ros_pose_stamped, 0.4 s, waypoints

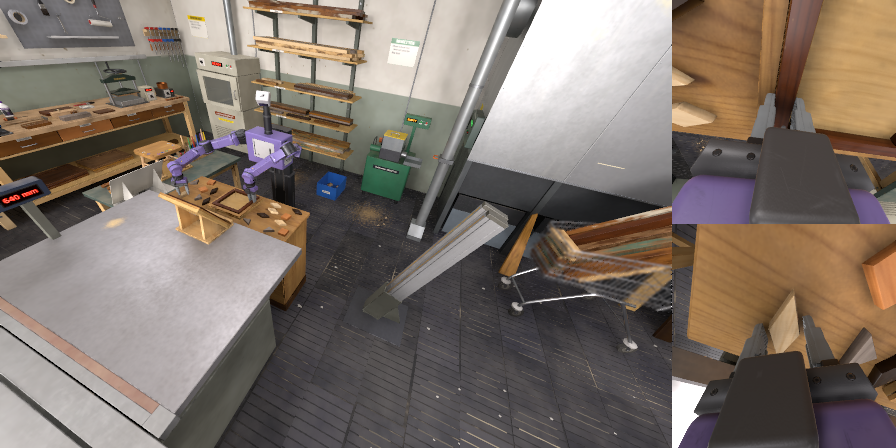R 610 -406 23, 0 -1 -100, -64 77 0, 49. L 457 107 46, 0 0 -100, 0 -100 0, 24. Base. Camera 1637 1173 1115, -73 -24 -64, -39 92 10
right_pose: {position: {x: 0.6100, y: -0.4058, z: 0.0230}, orientation: {x: 0.338, y: -0.941, z: 0.002, w: 0.001}}
right_gripper: {position: 0.0495}
left_pose: {position: {x: 0.4570, y: 0.1068, z: 0.0458}, orientation: {x: -1.000, y: -0.001, z: 0.000, w: 0.001}}
left_gripper: {position: 0.0245}
base: {forward: 0.0000, left: 0.0000, turn_left: 0.000}

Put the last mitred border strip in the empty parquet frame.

right_pose: {position: {x: 0.6103, y: -0.4055, z: 0.0228}, orientation: {x: 0.339, y: -0.941, z: 0.002, w: -0.001}}
left_pose: {position: {x: 0.4571, y: 0.1067, z: 0.0454}, orientation: {x: -1.000, y: -0.001, z: -0.002, w: 0.000}}
left_gripper: {position: 0.0141}
